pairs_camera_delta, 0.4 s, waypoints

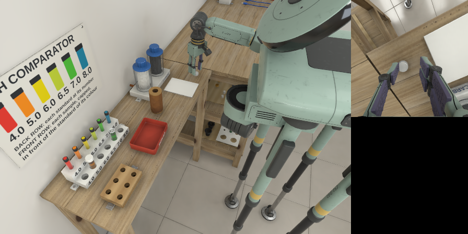R 106 -251 1209, 1 69 72, -76 47 -44, 43. Base. Camera 767, -1 -68 -73

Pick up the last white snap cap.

position x=+4 y=-10 z=+20 rotation rx=+0.6 ry=+0.1 rz=+0.0 | base forward=+0 left=+0 turn_left=+0.0
